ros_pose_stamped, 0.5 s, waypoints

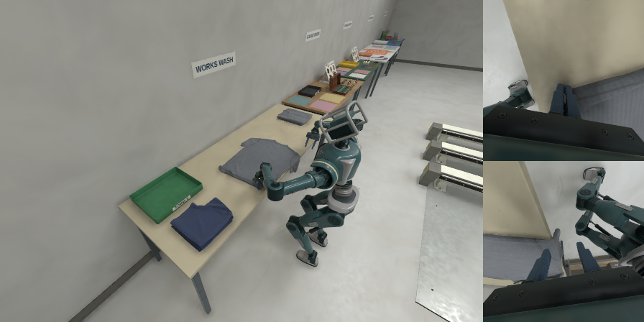R 320 -331 82, -2 56 -83, -100 -9 -4, 50. L 418 307 27, 15 8 -99, 91 -40 10, 4. Base. Camera -132 1189 1110, 49 -61 -62, -79 -62 -2
right_pose: {position: {x: 0.3198, y: -0.3310, z: 0.0817}, orientation: {x: -0.709, y: 0.641, z: 0.206, w: 0.212}}
right_gripper: {position: 0.0505}
left_pose: {position: {x: 0.4184, y: 0.3066, z: 0.0271}, orientation: {x: 0.831, y: 0.549, z: 0.085, w: 0.007}}
left_gripper: {position: 0.0037}
base: {forward: 0.0000, left: 0.0000, turn_left: 0.000}

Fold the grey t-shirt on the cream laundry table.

right_pose: {position: {x: 0.2966, y: -0.3370, z: 0.0569}, orientation: {x: -0.664, y: 0.671, z: 0.235, w: 0.230}}
left_pose: {position: {x: 0.4181, y: 0.3063, z: 0.0273}, orientation: {x: 0.831, y: 0.550, z: 0.085, w: 0.007}}
left_gripper: {position: 0.0056}
base: {forward: -0.0001, left: 0.0001, turn_left: 0.000}
